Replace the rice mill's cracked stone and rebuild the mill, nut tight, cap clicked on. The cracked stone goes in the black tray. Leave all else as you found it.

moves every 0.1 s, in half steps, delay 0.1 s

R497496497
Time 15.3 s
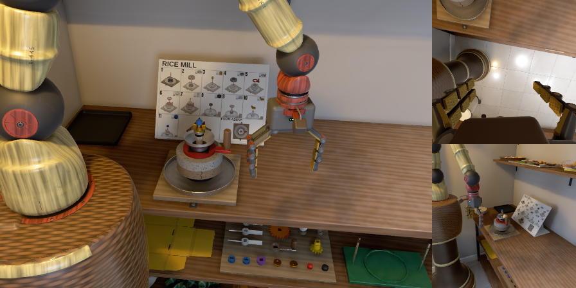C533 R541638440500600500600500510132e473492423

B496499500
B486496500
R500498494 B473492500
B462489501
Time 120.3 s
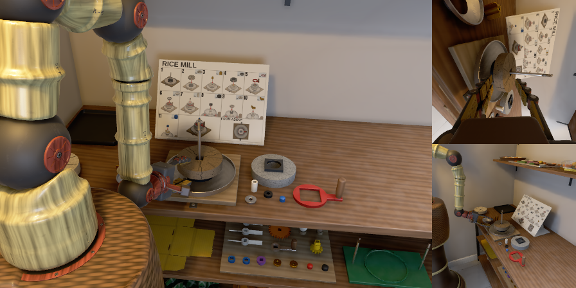C533 R479682497535541584516409538056e456549440

R510520518
R513524524
R513522524
R512516522
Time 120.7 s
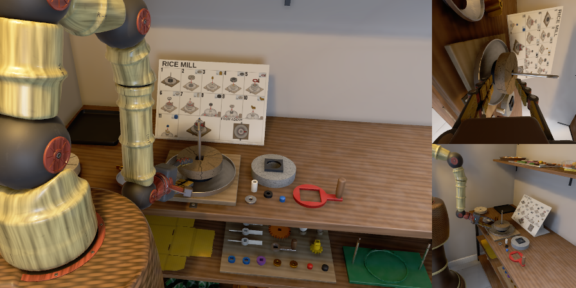C533 R482686502535541584515409538056e457554442

R510510524
R510508524
R509508522503500500497
R506502514507500498500
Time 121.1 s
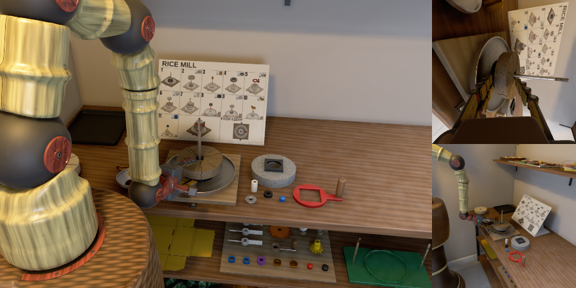C533 R484689507535541584515409538056e459558444

R502494507511500494492
R499488499518500493500
R496484493524500490487
R497482492527500490500
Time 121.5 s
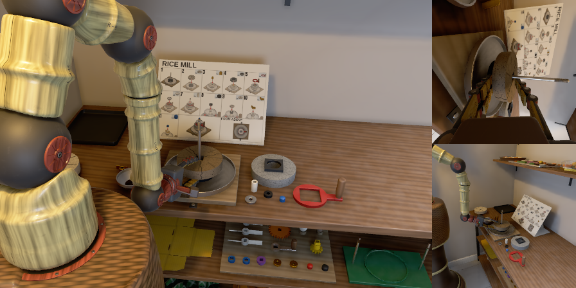C533 R485689508536531588512405528050e459565445

R497478492527500490494e505550521
R497480494522500491500
R498486496515500493500
R498488496510500496500
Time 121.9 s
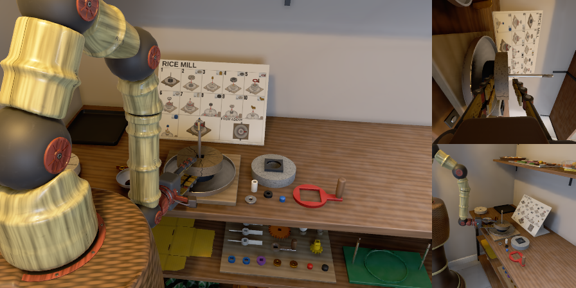C533 R484686507538514592505401513043e459574447

hold
hold
R499494499501500499495
hold
hold
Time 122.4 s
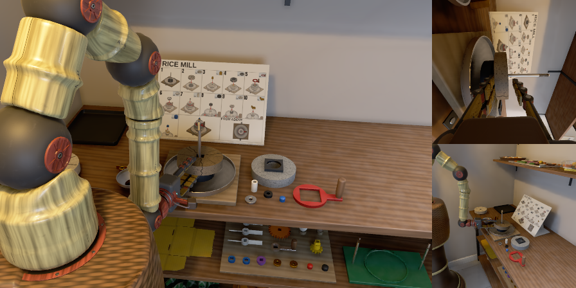C533 R484686507538511592504401510043e460574447

hold
hold
R499492499
R500492500
R502494507
